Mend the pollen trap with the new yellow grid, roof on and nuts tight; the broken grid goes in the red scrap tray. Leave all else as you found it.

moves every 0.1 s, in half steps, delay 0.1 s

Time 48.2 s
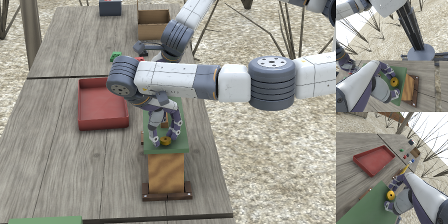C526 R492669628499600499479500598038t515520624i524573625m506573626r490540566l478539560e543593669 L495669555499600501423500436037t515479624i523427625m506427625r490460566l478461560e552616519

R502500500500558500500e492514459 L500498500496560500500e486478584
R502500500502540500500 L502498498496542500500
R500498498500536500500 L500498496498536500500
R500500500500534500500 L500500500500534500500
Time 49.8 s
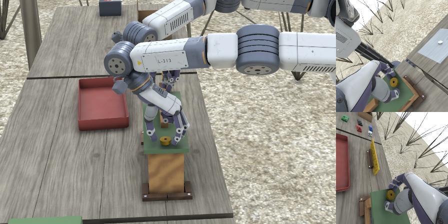C526 R492669628499600500560500580038t515520624i524573625m506573626r490540566l478539560e540604655 L495669555499600500401499517037t515479624i523427625m506427625r490460566l478461560e548608544

R500500500500496500500t500511500i500488500m500487500 L500502498500496500500t500489500i500511500m501511500
R500500500500492500500t500511500i500488500e500488500 L500500498500492500500i500511500m500511500e497498510
R500500500500482500500t500511500i500494499m500494499 L498500498500482498500t500490500i500511500m500511500e502504520
R500500500500470500500t500499500i499498500m500498499 L496498500500470500500t500501500i500501500m500500499e502502518
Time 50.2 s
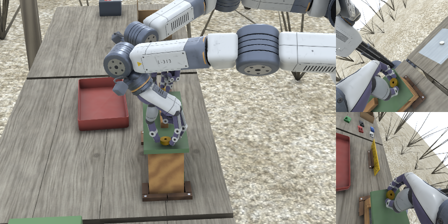C526 R492669628499600500557500582022t515528625i524564626m506564627r490540566l478539560e540603655 L496669555500600500401500513022t515471624i524435626m506435626r490460566l478461560e548608545

R500500500500448500500t500507497i499495498m500494497r500500499l501501499 L496500500500450500500t501494498i499504498m500503498r500500499l500500498
R498500500502428500500t501514495i498491497m500491496r500500497l501500497 L496500498500428500500t502486495i498508496m499506496r500500497l501500497
R498498500502406500500t501519494i498489497m500490496 L498502498502404500500t502483494i498510496m499509496e504492411
R500498498502390500500t500515496i499492498m500493498r500500497l501500497e513450555 L500502498502388500500r500500497l501499497e517478364
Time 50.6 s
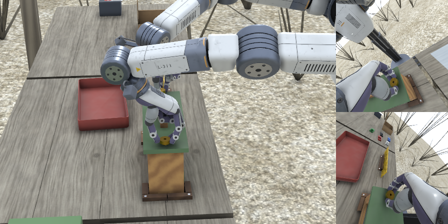C526 R492669628499600500523500597020t516528624i524563625m506562625r490540564l479539558e541599658 L495669555500600500403500477020t515470623i524435625m506435624r490460564l479461558e548609545

R500498498500378500500t500513496i499493498m500494498r500500497l501500497 L500500498502378500500t503484495i499512497m500509497r500500497e533480334
R500498498500376500500t500515496i499492498 L500498500500376500500l501500498e550498329
R500498500502376498500t501517495i498490497m500491496r500500497l500500498 L500498500500374500500m500508498r500500497l500500498e565512333
R500498500502374500500t501518495r500500497l500500498e531472596 L498498500502372502500
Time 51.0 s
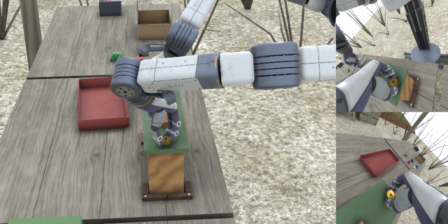C526 R492669628499600500447499585020t516529624i524564626m506563626r490540561l480539555e544590670 L495669555501600499448500414018t515470623i525435625m506437624r490460561l479460555e553606517

R500498498500376500500 L498498500502374504500r500499497l500500498
R502498498500380500500r500501497l500501498e540494601 L500498500502378502500
R502500500500388500500t500514496i499491497m500492497e537518597 L500500502502388502500r500499498l500499498
R500498498500402500500t500511497i499493498m500494498 L498500502502400502500t502485495i497510497m500505498r500499498
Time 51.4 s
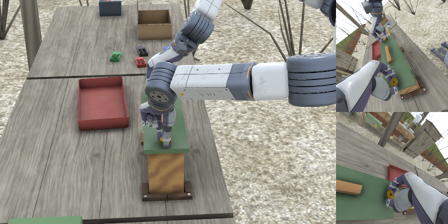C526 R492669628499600501402499519019t516529624i524564626m506563625r490541558l479540552e550587689 L495669554500600499527500404018t515470624i525436625m506438624r490459558l479460553e566603493

R500498498500410498500t500512496i499492497m500493497r499501499l500501499 L498500502500410500500t502482495i497510497m500506498
R500498500498426498500t501515495i498491497m500492496 L498500502502424500500m500505498r500499499l500499499e509400533
R500500500498440500500t501512497i498493498m500493497r500501499l500501499 L496500502502440500500t502481494r500498499
R500498500498452500500t501513496r500501499 L496500500500452502500e494410565
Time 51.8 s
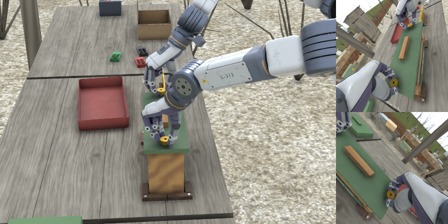C526 R492669628500600501405500469019t515529624i524563625m506563625r490541557l478541551e556590702 L495669555500600500571500430019t515471624i523437625m506438624r490458556l478459552e572588492

R500498500500456500500t501512497r500502499l500501500 L498500500498456500500e493432557
R500498500500458500500t501513496 L498500500498456500500e496458539
R500498500500456500500t501512497 L496500500500456500500e494480525
R500498498500448500500e500548520 L496502500500448500500e493498513
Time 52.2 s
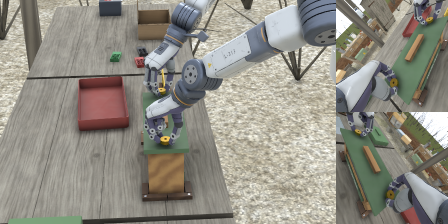C526 R492669628500600500421500439020t515529624i524564625m506563625r490543556l478542551e557592705 L496669555500600501591500458019t514471624i523437625m506438624r490457556l478458551e571574501

R498498500502438500500e498578522 L496502500498438500500e488520499
R498498500500430500500e493594515 L494500503498428500500e483538492
R500498502500424500500 L494500501498424502500t505481494e475550494
R500498500500414500500 L494500501498414502500e466560505
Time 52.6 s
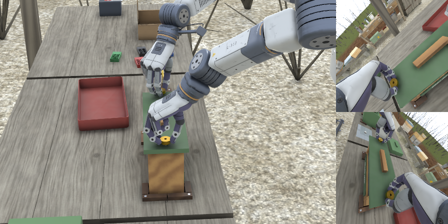C526 R492669628500600500452500413020t516528624i524563625m506563625r490543556l478542551e557604708 L496669555500600501600500497019t513471624i523437625m506437624r490457556l478458551e570577501

R500500500500402500500 L496500500498402500500e456568520
R500500500500390500500 L494500501500390500500
R500500500500382500500 L494500501500382498500
R500500500500374500500 L494500501498374498500
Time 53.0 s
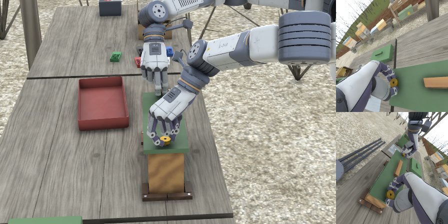C526 R492669628500600500505500400020t516529624i524564626m506563626r490543556l478542551e551614701 L496669555499600501587500550019t514471624i523437625m506438624r490457556l478458551e563587504

R500500502500372500500 L496502500498372498500
R500500502502372500500t500514495i499492497e458494353 L496502500498372498500e457540594
R500500502502376500500t501517495i499491497m500492497 L498502498498374498500t506481494e464538592
R500498500504392500500t501519494 L498500500498390498500
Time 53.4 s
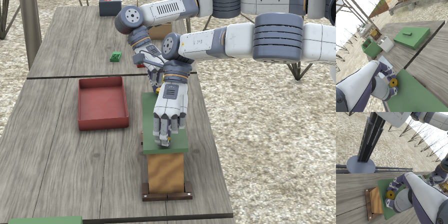C526 R492669628499600499583500445020t515528624i524562625m506562625r490543556l478542551e542617677 L495669555499600500512500599019t513471624i523437625m506437624r490457556l478458551e554593521

R500500500504416500500e493478404 L498502500498414498500e483530558
R500500500504430500500 L498502500500430498500
R500498502502436502500 L498500498500436500500
R500498502502436502500e501458452 L498502498500436500500
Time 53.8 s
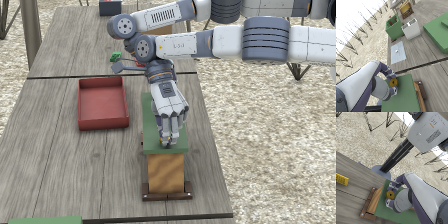C526 R492669628501600499600499497019t516528624i524562625m506562625r490543556l478542551e540613656 L495668555500600499457500590019t513470624i523436625m506437625r490457556l478458551e550599533

R498498502502438500500 L498502498500436498500t507481494
R498498502502456500500 L498502498502456498500
L498500498502478498500
R498498502502494502500
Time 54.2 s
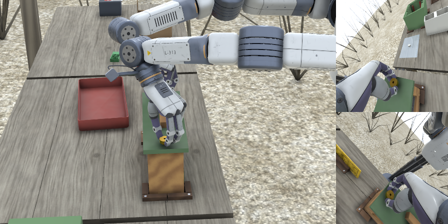C526 R492669628501600499595499532019t516528624i525563625m506562625r490543556l478542551e540608649 L495669555500600500429500571019t514470624i523436625m506436625r490457556l478458551e548605538

L500502498500498500500
hold
hold
hold
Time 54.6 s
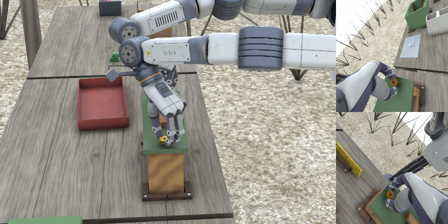C526 R492669628501600500594500533019t516528624i525563625m506562625r490543556l478542551e540608649 L495668555500600499428500570019t515470624i523435625m506436625r490457556l478458551e548605538

L500500498500500500500
hold
hold
hold
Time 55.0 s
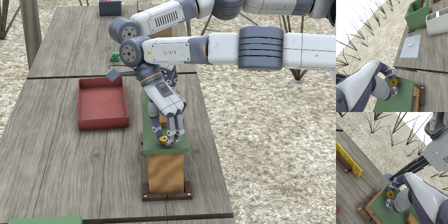C526 R492669628500600500595500533019t516528624i525562625m506562625r490543556l478542551e540607649 L495668555499600499428500570019t515470624i523435625m506437625r490457556l478458551e548605538

R500498500500504500500t500514496i498494498m500495498 L498502498502504498500t504487497i499508498m500505499
R500498500500510500500t500504499i500498499m500498499 L498502496502508498500t501496499i500502499m500501499
R500500500500522500500t500499500i500501500m500501500 L498502496502522498500t500501500i500499500m500499500
R500500498500536500500t501497500i500503500m500503500 L498502496500536498500t500503500i500497500m500496500
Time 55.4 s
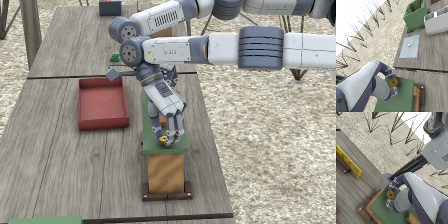C526 R492669628500600500596500529021t515527624i525563625m507563625r490543556l478542551e540608649 L495668555499600499431500572020t515471624i524435625m506436625r490457556l478458551e548605538

R500500498502558500500t501495500i500506500m500507500 L498502498500558498500t500505500i500495500m500495500
R500500500502578500500t501492500i499510500m500511499r500500503l500500503 L500500500500578498500t501508500i500493500m500492500r500501502l500500503e511462465
R498502500500600500500t500496500r500498506l501498505 L500500502502600498500r500502506l500501503
R500500502500614500500t499498500i499504500m500504500r500496505l501497505 L502500500500614498500t500504500i500497500m500496500r500502504l501502506
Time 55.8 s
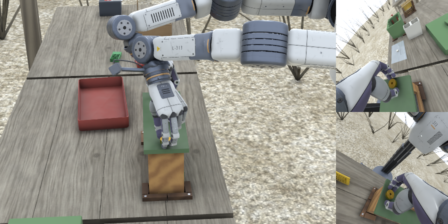C526 R492669628500600501599500488035t516521624i524571625m507571625r490543557l478542552e540609653 L495669554500600499466501594033t515477624i524429625m506429625r490458557l478458552e549601534

R502498502500624500500r500498505l501498505e516494649 L502500502500622498500r500502506l501501504e529450427
R502498500500624500500r500501503l500500503e531504660 L502500502500624500500m500501500r500501505l500500503
R500498500498628500500m500499500r500501503l500500502 L502500500500626498500l500500502
R500498500498628502500r500500502l500500502 L502500500500626498500e547476403
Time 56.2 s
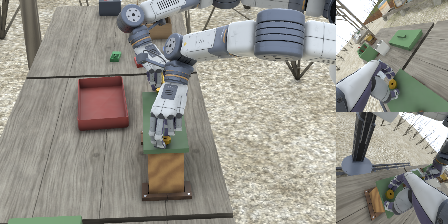C526 R492669628501600502560501420038t515520624i524573625m507573625r490541564l478540558e542608678 L495669555500600499544501590038t515480624i524427625m506427625r490460564l478460557e554591521

R500498498498628502500 L502500500500626500500r500500501
R502498498498622502500r500499501e555446589 L502498500502622500500l500500501e555496404
R504500498498608500500 L502500498502608500500
R502498498498592500500e532420523 L500500498502592500500l500501501
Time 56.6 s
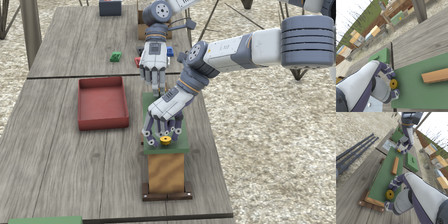C526 R492669628501600501491501400038t515520624i524573625m507573625r490541565l478539559e552603701 L495669555500600498593500537037t515480624i524427625m506427625r490460565l478460558e564589502

R502502498500582500500r500500501 L500502500502582500500l501501501e534508453
R500500498500570500500 L498502500502568500500e524496474
R500502498500558500500 L498500498500556500500
R500500500500548500500e506414439 L498498498500546500500
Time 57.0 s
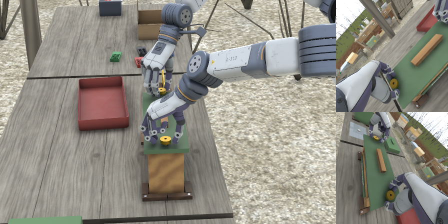C526 R492669628501600500435501424038t515520624i524573625m507573625r490540566l478539560e557586701 L495669555500600499597500477037t515480624i524427625m506427625r490460566l479461560e571589493

R500500502500546500500e505436447 L498500500500544500500
R500500502500546500500e503460466 L500502500502546500500
R500500500500550500500e500484482 L500502500500550500500e506546477
R500500500500560500500e493504495 L500500500500558500500e503574472
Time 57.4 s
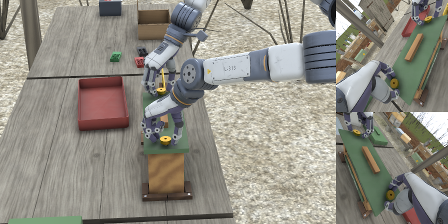C526 R492669628501600499415501447038t515520624i524573625m507573625r490540566l478539560e558574692 L495669555500600499586500449037t515480624i524427625m506427625r490460566l479461560e572591490

R498498498500566500500e488526505 L500500500500566500500
R498498498500572500500e481540508 L498500498500572500500
R498500500500580500500e474552500 L498500500500580500500
R498500500500590500500e465562487 L500500502500590500500
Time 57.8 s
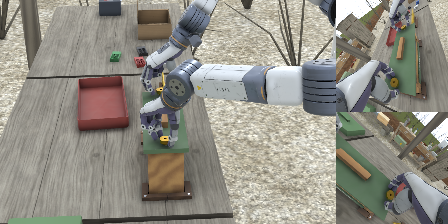C526 R492669627501600499401501487038t515520624i524573625m507573625r490540566l478539560e556577692 L495669554499600499557499418037t515480624i524427625m506427625r490460566l479461560e572604486

R498502502500602500500e459564466 L500500500502602500500
R498502500500612500500 L498500500502614500500
R500502500502622500500 L498502500500624500500
R500500498502626498500e464518395 L500502500500626500500
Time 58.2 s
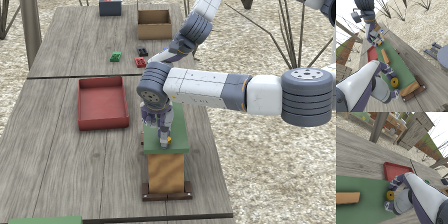C526 R492669628499600498415500553038t515520624i524573625m507573625r490540566l478539560e549588687 L495669555499600500492500400037t515480624i524427625m506427625r490460566l479461560e564613495

R502500500502628498500 L500500500500628500500
R502500500502624498500 L500500502498626500500
R502502500502612500500e483538425 L500498504498612500500
R502502500500580500500 L500500502496580500500e474488609
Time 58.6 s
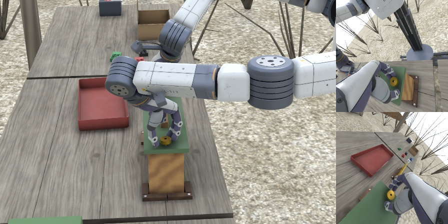C526 R492669628499600499482500598038t515520624i524573625m507573625r490540566l478539560e543593668 L495669555500600502421501439037t515480624i524427625m506427625r490460566l479461560e551616520

R502500500500550500500e495510464 L500498498496552500500e487480574
R502498498500534500500 L502498496496536500500
R500498498500530500500e501504486 L502498498498532500500e495474551
R500500500500530500500 L500500500498532500500
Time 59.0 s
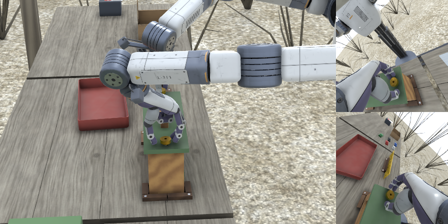C526 R492669628499600500518500598038t515520624i524573625m507573625r490540566l478539560e541597660 L495669555500600501404501471037t515480624i524427625m506427625r490460566l479461560e548614537

R498502502500530500500 L496498498498532502500
R498502502500532500500 L500502500500532502500
R500500500500536500500 L500500498500534500500
R500500498500546500500 L502500498500542500500e501480530
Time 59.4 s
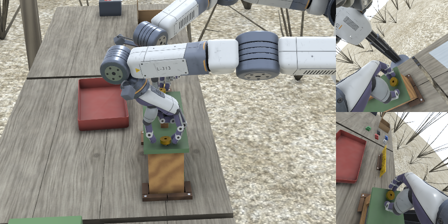C526 R492669628499600500538500592038t515520624i524573625m507573625r490540566l478539560e541599658 L495669555499600501400500491037t515480624i524427625m506427625r490460566l479461560e548611543

R500500498500546500500 L502500500498534500500
R500500502500530500500
L500500500
hold
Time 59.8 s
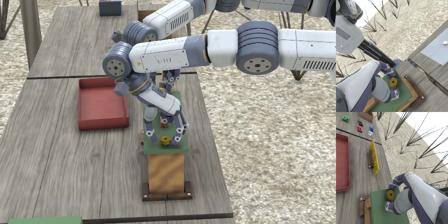C526 R492669628499600500560500580038t515520624i524573625m507573625r490540566l478539560e540603655 L495669555499600500400499510037t515480624i524427625m506427625r490460566l479461560e548607546

R500500498
hold
Rt500503500i500497500m500496500 Lt500497500i500504500m500503500
R498500500500498500500t500511500i500489500m500488500 L500500502500496500500t500489500i500512500m500511500
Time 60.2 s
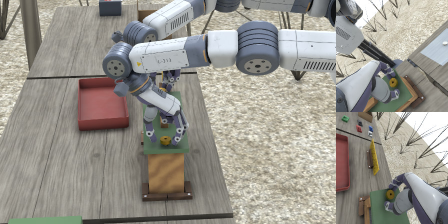C526 R492669628499600500560500580038t515520624i524573625m507573625r490540566l478539560e540604654 L495669555500600500400500509037t515480624i524427625m506428625r490460566l479461560e548608547

R498500500500492500500t500511500i500489500m500488500 L500500502500492500500i500512500m500511500
R500498500500480500500t500511500i500490500m500495500e500484502 L500500502500482500500t500490500i500506500m500507500
R500500500500468500500t500500499i500499500m500498499 L500500502500468500500t500501500m500500499
R498500500500448500500t501508497i499496498m499495497r500500498l501500499 L500502500502446500500t501494498i499506498m500503498r500500499l500500498e499508464
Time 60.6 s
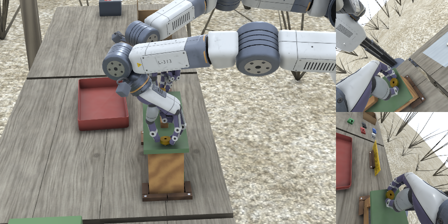C526 R492669628499600500553500585022t515528625i524565626m507565626r490540566l478539560e540603655 L496668555500600500400500502021t515471624i524435626m506436626r490460566l479461560e548608546

R498500500500426498500t501515495i498493497m499491496r500500497l501500497e505466530 L500502500502428500500t502486495i498510496m500507496r500500497l500500497e502506432
R498498500500404498500t501513497m500493497 L500502500500406498500t503483494i498510496m500508497l501500497e512500394
R498496498502388500500r500500497 L500500498500390500500t503482495i498511497m500508498r500500497l501500497e523494357
R500498500500378500500t500512497r500500497l501500498 L502500498500378500500r500500497e541500337
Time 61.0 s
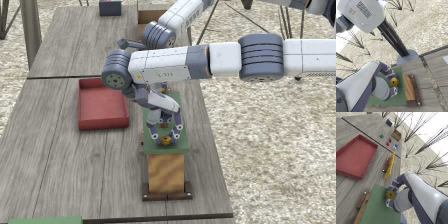C526 R492669628500600500504500600020t516529624i523564625m506563625r490540564l479539557e541596660 L495669555500600500412500453019t514470623i524436625m506437624r490460563l479461557e548609535

R502498500500374500500t500514496i499493498m500493498l501500498 L500498500502374500500l500500498
R500498500500374500500t500516495i499492498m500492497r500500497l500500498e527466590 L500498500502374500500r500500497l500500498
R500498500500374500500t500518494i499491497m500491496r500500497l500500498 L500498500500374500500
R502498500500378500500l500500498e535484597 L502500500500378500500t503482494r500499497l500499498
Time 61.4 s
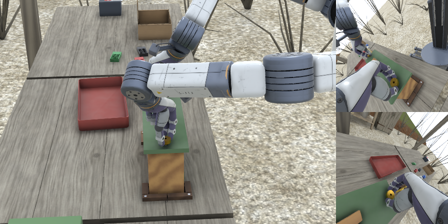C526 R492669628500600500428500570020t515529624i523564625m506564625r490540560l479539555e546588675 L495669555500600500475500403019t514471624i524436626m506438625r491460560l479461554e557608506

R502498500500380500500t501516495i499492498m500492497r500501497l500501498 L502500502502380502500e563444426
R500498498500388500500t500512497i499494499m500494498l500501498 L502500502502388502500
R500498498500402500500t500513496i499493498m500493497 L502500502502402500500r499499499l500499499e533408493
R500498498500412500500t500511497i499494498m500493498r499501499l500501499e529502554 L500500504500412500500
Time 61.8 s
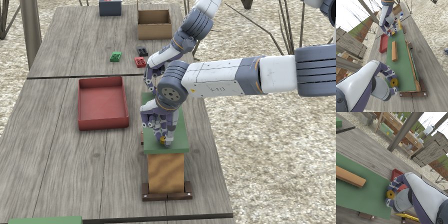C526 R492669628500600501400500501020t515529624i524564625m506564625r490541557l479540552e552587693 L495669555499600500549500413019t514471624i524437626m506438625r491459558l479460553e569597491

R500498500498426500500l500501499e523494534 L500500502500426500500t505481494r499499499l500499499
R500498500498440500500t501512497r499501499 L500498502500442500500e498404564
R500498500498452500500 L500500500500452500500e498442546
R500498498500456500500 L500500500498456500500t506480494i499509497r500499499l500499499e499468528
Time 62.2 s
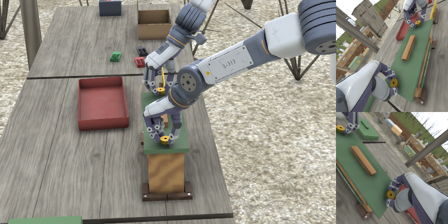C526 R492669628500600501410500455020t514529624i524564625m506564626r490542556l478541551e557587701 L495669555500600500582501443019t513472624i524438625m506439625r490458557l478459552e571578499

R502498498500458500500r500502499e504526520 L500500500498458500500e498482520
R500498498500456500500e502548526 L500500502498456498500e495492514
R500498500500446500500t502516495m500493497e499574532 L500500502498446498500e492508505
R500498500500436500500t502518494i499494498e497590528 L498500502498436500500e487526495
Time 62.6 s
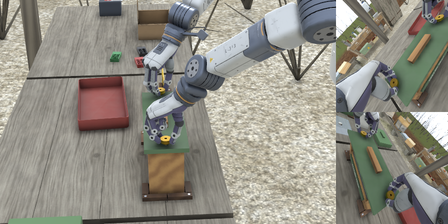C526 R492669628500600501427500432020t514528624i524563625m506563626r490543556l478541551e558591705 L496669555500600500595500469019t514472624i524438625m506438625r490458556l478458551e571574503

R500498500500430500500t502520493i499493498m499492496 L498498502498430502500e481540492
R500498500500422500500 L498498502498424500500e472550501
R500496498500410500500t501519494 L496498502500412500500e463560512
R502496498500400498500i498492498 L496500502498402500500e455554532
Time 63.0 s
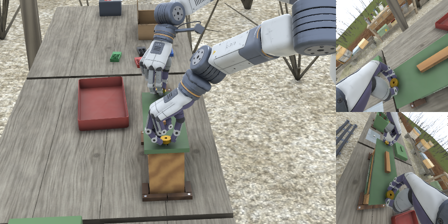C526 R492669628499600501466501406019t516529624i524563625m506563625r490543556l478541551e556606707 L496668555500600500599500516019t514471624i524437626m506439625r490458556l478458551e568580501

R502498498500388498500 L496500502498390500500
R500500498500380498500 L498500502498384498500
R500502498500376498500 L496500502498378498500e449522597
R502502498502374498500 L498500502498376498500
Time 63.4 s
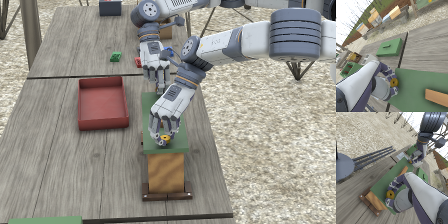C526 R491668628499600500539500408019t516529624i524564625m505563625r490543556l478541551e548614695 L496668555500600501563500577018t515471624i524437626m506438625r490458556l478458551e560588510

R502500498502374498500 L498500502498374498500e460536592
R502500498502376498500t499518494 L498500500498378498500
R502498498502394498500e484488373 L498498500498396498500e476534571
R504500498504418498500 L500500500500420498500
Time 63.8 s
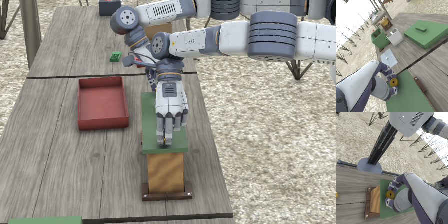C526 R491668628499600498593500464019t516529624i524564625m505562625r490543556l478541551e540615668 L495668555500600500488500599018t515471624i524437626m506438625r490458556l478458551e552594527

R504498498504434500500 L500498500500436498500
R504498498504438500500e504460435 L500500500500438498500
R500496498502436500500e507456443 L498498500500438498500
R500496498502438500500 L498500498500440498500
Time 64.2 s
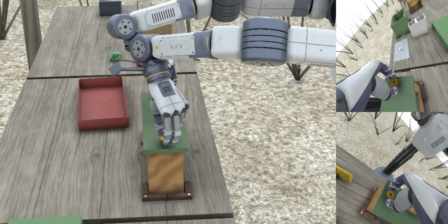C526 R492668628500600499600500503019t515529624i524564625m505562625r490543556l478541551e540611654 L496668555500600500451500587018t515471624i524436626m506438625r490458556l478458551e549600535

R502498498502458500500 L500500498500460498500
R502498500504480500500
L500500500500496500500
R500498500t499515496m501493498
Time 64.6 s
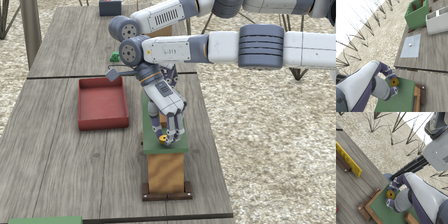C526 R492668628500600499595500532019t515530624i524564625m505563625r490543556l478541551e540606649 L496668555500600500428500570018t516470624i524436626m506438625r490458556l478458551e548604538

Rt499511497i499494498m501495498 Lt504482494i498512496r500499500
hold
R500492500 L498490500
R500472500t501512497m500494498e503474494 L498470500
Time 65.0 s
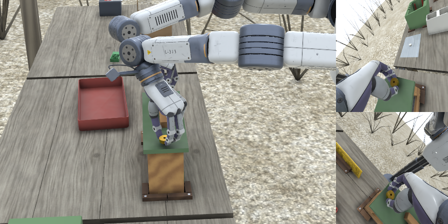C526 R492668628500600500595500532020t513529624i524564625m506564625r490543556l478541551e540606648 L496668555500600500428500570018t516470624i525436626m506438625r490457556l478458551e548604538

R510454499500512500500e505452510 L508456501500512498500e507462491
R530450497500536500500e505444554 L533456505500536498500e517440464
R554464499500562500500e504458608 L557472511498560500500
R572488499498580500500t502513496i499494498e510476646 L570490516498576500500
